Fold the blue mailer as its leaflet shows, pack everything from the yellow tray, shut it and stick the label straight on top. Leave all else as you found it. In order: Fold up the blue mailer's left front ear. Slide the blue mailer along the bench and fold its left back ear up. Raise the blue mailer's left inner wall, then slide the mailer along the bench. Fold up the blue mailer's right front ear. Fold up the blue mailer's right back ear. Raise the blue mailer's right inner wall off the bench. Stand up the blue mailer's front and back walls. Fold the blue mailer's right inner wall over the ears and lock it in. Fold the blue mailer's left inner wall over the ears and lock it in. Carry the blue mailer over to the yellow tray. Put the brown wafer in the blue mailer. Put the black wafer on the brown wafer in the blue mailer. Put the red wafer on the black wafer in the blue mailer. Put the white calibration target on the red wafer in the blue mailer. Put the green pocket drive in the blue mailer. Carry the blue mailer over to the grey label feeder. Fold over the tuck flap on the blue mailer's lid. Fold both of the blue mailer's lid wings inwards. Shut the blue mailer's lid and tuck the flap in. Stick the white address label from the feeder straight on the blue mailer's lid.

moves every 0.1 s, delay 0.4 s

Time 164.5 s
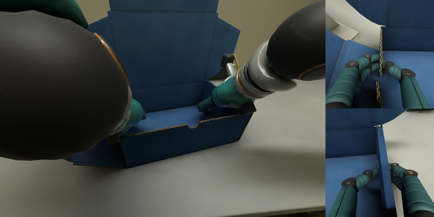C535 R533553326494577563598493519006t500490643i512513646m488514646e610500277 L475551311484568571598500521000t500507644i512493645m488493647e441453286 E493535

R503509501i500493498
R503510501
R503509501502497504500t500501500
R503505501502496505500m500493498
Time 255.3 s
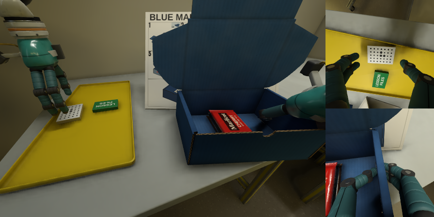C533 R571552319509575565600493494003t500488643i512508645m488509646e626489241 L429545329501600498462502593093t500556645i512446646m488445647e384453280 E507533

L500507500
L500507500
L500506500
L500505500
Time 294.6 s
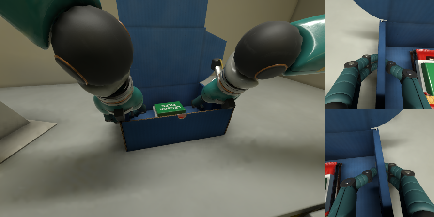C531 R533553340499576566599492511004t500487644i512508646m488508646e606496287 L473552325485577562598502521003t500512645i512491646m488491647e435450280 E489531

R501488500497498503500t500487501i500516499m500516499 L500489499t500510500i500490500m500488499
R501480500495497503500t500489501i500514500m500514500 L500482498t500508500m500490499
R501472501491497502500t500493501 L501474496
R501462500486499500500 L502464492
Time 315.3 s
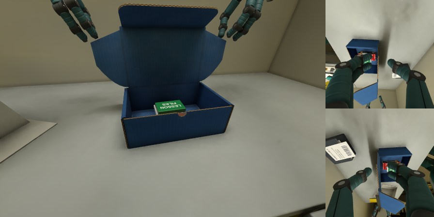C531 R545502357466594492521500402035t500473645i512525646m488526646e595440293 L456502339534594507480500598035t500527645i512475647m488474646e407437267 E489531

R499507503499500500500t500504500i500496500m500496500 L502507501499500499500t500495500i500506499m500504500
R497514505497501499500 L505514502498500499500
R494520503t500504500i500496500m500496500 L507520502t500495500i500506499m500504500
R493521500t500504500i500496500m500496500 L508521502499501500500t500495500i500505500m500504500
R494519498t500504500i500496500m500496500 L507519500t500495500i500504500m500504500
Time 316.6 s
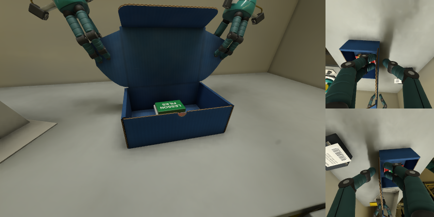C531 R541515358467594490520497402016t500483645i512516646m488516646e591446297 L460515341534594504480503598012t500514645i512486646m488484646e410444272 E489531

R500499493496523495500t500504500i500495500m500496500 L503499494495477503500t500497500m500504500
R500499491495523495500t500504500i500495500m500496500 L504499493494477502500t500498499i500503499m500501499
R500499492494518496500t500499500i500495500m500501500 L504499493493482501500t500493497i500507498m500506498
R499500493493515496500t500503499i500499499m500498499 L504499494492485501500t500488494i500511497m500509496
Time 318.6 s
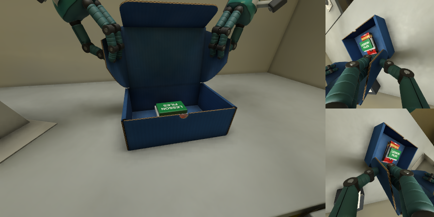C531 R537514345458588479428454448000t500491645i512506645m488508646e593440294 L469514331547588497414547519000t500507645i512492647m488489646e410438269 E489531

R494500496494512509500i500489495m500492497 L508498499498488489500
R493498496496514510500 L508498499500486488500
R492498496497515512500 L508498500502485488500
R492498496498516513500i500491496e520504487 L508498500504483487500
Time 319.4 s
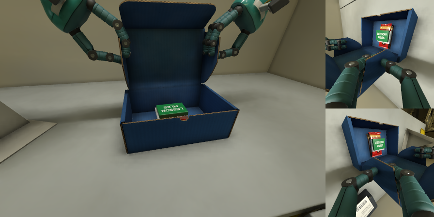C531 R531514342433573488427432491006t500487645i512507646m488512647e604443289 L475514330566573515430568479005t500511645i512491646m488487647e401439264 E489531

Lm500516494
hold
R499501499499501507500
R499502497500501508500 L502501498503499494500
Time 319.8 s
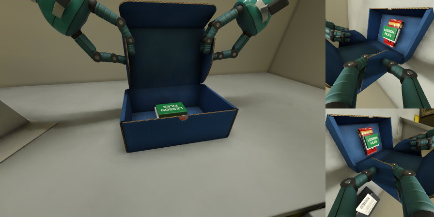C531 R530513342427569499431427502012t500484646i512510646m488515648e608441286 L477513331568568527438573471011t500514647i512489647m488484648e398437262 E489531

R499503495503500508500 L503502495506499494500
R500505490508500509500 L503505491510500495500
R501506486512500510500 L504507487515500496500
R502509482515500510500 L505510484518500496500
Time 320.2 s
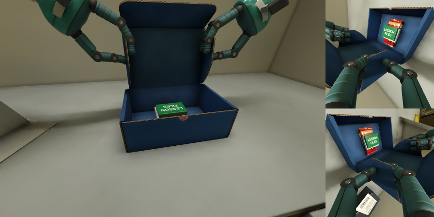C531 R530513342427569499431427501011t500484646i512510646m488515648e608441285 L477513331568568528438573472011t500514647i512488647m488484647e398437262 E489531

R502511481518500511500 L505512483520500497500
R501513481519499511500 L506514483521501497500i500514495m500516495
R501514482519499511500 L507516483521501497500
R501513485516498510500 L506515486519501496500
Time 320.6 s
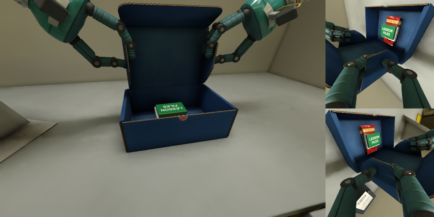C531 R530515338425565510434426489011t500484646i512510646m488515647e613442281 L477515327566565539435575485011t500514647i512488647m488483647e396436259 E489531

R500511488513497509500 L506514489516502496500
R499511489512497509500e515533487 L505513491515503496500
R499511490511497508500 L506513492514503496500
R499510492510496508500 L505513493512503496500
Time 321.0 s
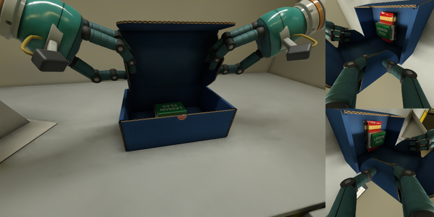C531 R532520331421555529438429467012t500484646i512510647m488515648e624449272 L478520320562554557431572507011t500514647i512488647m488483648e394438258 E489531

R499511493510496509500 L505513493512503496500
R498511493511496509500e510541485 L505514494513504496500e492537502
R498513493512496509500e508543484 L505515494514504497500
R498513493512496509500 L505516494514504497500
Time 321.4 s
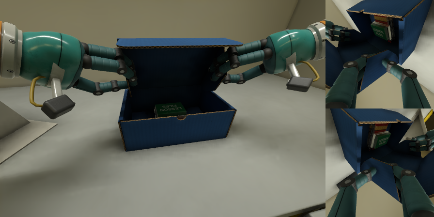C531 R532525327420546539440436452011t500484646i512510647m488515647e630459266 L479525317561543567429566522011t500513647i512488647m488483648e392448260 E489531

R500512494511495507500 L504515495512506498500
R500510495509492504500 L502513495510508500500
R500506496505492503500 L502509497506508500500
R499503497 L503506498
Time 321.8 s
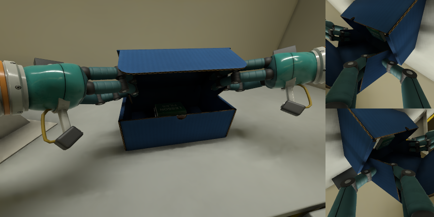C531 R533529325418535546442444440012t500484646i512510646m488515647e635477258 L479530314559531574426558534011t500513647i512487647m488483648e391458263 E489531

hold
R498500497498495505500i500487494m500485495
hold
hold
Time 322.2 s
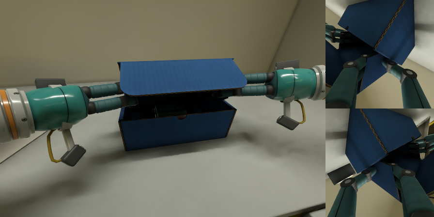C531 R534533324417529548444454431012t500483646i512510646m488515647e636486253 L479533313560525576425550543011t500514647i512487647m488483648e391466263 E489531

R497500498
hold
Re497487512
Re497482515
Re496480516
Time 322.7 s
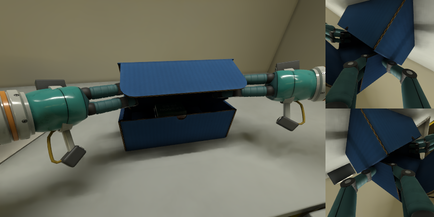C531 R534533324417529548444454431011t500483646i512509646m488515647e636487253 L479534313560525576425549543011t500514647i512487647m488483648e391466263 E489531

Re495479518
Re494477519
Re493478520
Re493477520
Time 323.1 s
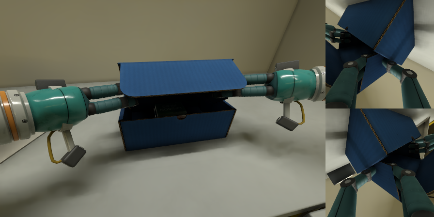C531 R534533324417529548444454431012t500483646i512509646m488515647e636485254 L479533313560525576425550543011t500513647i512487647m488483648e391466263 E489531

Re492479520
Re491481519
Re491482518
Re490484518 Li500515494
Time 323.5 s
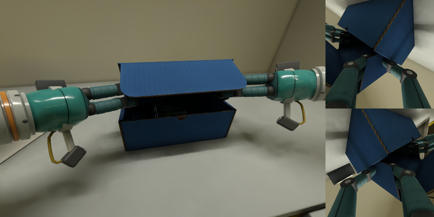C531 R534533324417529547445454431012t500483646i512509646m488516648e635480257 L479534313560525576425550543011t500514647i512487647m488483648e391467263 E489531

Re490486517
Re490487516
R496501498e490489516
Re491491514
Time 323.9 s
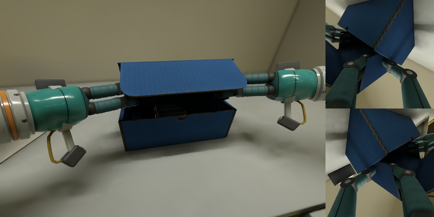C531 R534533324417529547445452432012t500483646i512509646m488516648e633473262 L479534313560525576425550543011t500513647i512487647m488483648e391466263 E489531

hold
hold
hold
R497500498t500510497i500494498m500492498 L503502499t500490497i500508498m500509498
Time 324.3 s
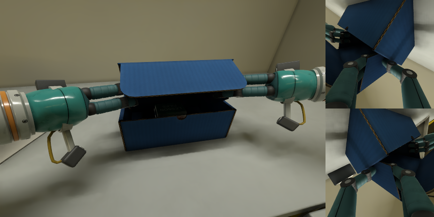C531 R534533324417528548445453431012t500483646i512509645m488516648e630467267 L479534313560525576425550543011t500513647i512488647m488483648e391466263 E489531

R498500498t500501500i500499500m500499500 Lt500499500i500501500m500501500
R498500499t500499500i500501500m500501500 L502502499t500502500i500499500m500499500
R500500500t500498500i500503500m500502500 L501501498500505496500t500503500i500498499m500498499
R501498499t500497499i500503499m500503499 L499500497t500504500i500498499m500498499
R504496499t500493499i500510500m500506499 L497498496t500508499i500493499m500494499
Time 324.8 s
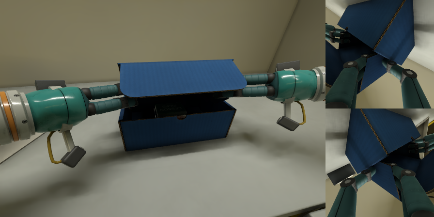C531 R534533324417528547445453431012t500483646i512509646m488516648e629465268 L479534313560525576425550543011t500514647i512488647m488482648e391467263 E489531

R507494497t500485498i500519500m500514498 L494495493t500517499i500485500m500486499
R511492494t500478499i500524501m500520499 L492492491t500523498i500482500m500485499
R516490493498500499500t500477499i500527500m500523499 L488490488498501501500t500517498m500491499e489485488
R519488493497500497500t500486500i500519500 L485489486496501502500t500505499e487479484
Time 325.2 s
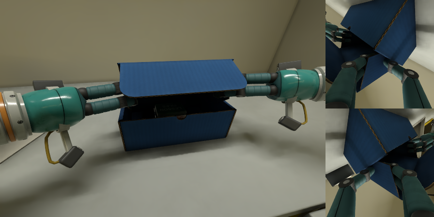C531 R534532323415527545448451430019t500479647i512512646m488519648e629465268 L479533312563523574428552546018t500517647i512485647m488479648e389467261 E489531

R519489495494499495500t500494500m500509500 L484490489493501503500t500498500m500501500e486477480
R516491497492498493500m500503500 L484492493490501505500t500496501m500501500e486476477
R515493500491499492500 L485493494488501506500e489475478
R516493501491500491500 L485492495488502505500e493472481
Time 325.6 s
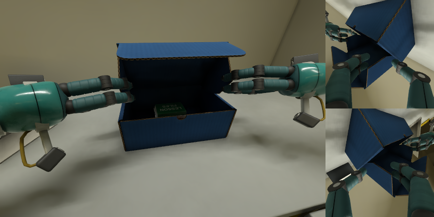C531 R539528321414527544449450430062t500458645i512536647m488538647e631460263 L475530308564524573428552546055t500539645i512468647m488465647e385463257 E489531

R512493501491499491500 L489493496488502505500e499471487
R507493502491499492500 L493493499489501505500
R505492503491500492500 L495491501489501506500
R505493503490500491500 L494492501487501506500
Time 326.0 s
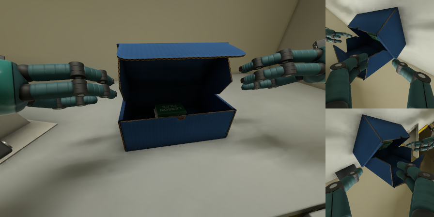C531 R547525319417540539444448435078t500452645i512546646m488547647e634452255 L468526305563538568425553540053t500536645i512465647m488466646e379453247 E489531

R506492503489499490500 L495491501487501506500
R505495502492500492500 L496493501491501505500
hold
hold
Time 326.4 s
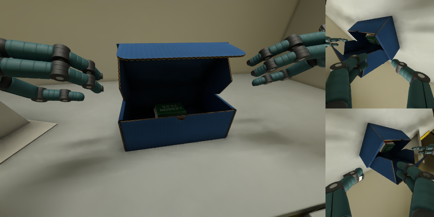C531 R551521320423554533438448441078t500452645i512547646m488547647e634448251 L464523303561553559422554532053t500536646i512465647m488466646e380440243 E489531

hold
hold
hold
hold
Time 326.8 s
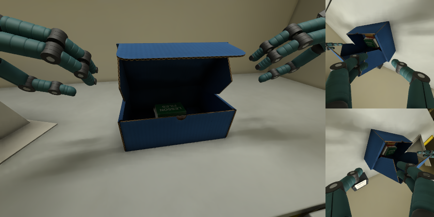C531 R553519321429565526433448447078t500452645i512547646m488547647e633447252 L462520303558564550419552526053t500536646i512465647m488466646e385430243 E489531

R501500500 L501500499
hold
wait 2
R491505526495498502500 L507476496498500500500t500495500i500505500m500505500
R483509551490496505500 L515452492496501501500
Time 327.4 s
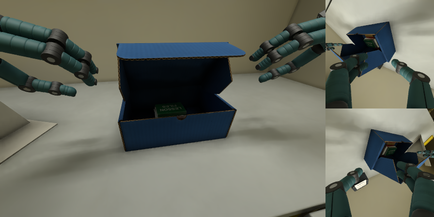C531 R553519321429565526433448447078t500452645i512547646m488547647e634447252 L462521303558564550419552526053t500536646i512465647m488466646e385430243 E489531

R479510558489496506500e464509566 L522445493496501502500t500499500i500502500m500501500
R481510553490496505500e462512557 L529452495496501502500t500493498i500506498m500505499
R479508547491497505500 L541470501496501502500t500499500i500501500m500501500
R476509541491497505500 L552488507496501502500t500494499i500505499m500504499
R472513530491497504500 L558499511496501502500t500501501i500499501m500500501
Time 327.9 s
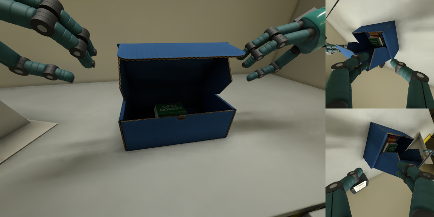C531 R549521331426564519437442449078t500452645i512547646m488547647e628448265 L465510302558566548419552526047t500532646i512468647m488469647e390420239 E489531

R467514518491497504500 L560501512497500502500i500499500
R463514502491497504500 L560502511497500501500
R460515490491497504500 L559502511496501501500
R459515485491498505500 L558502511496501501500t500501500
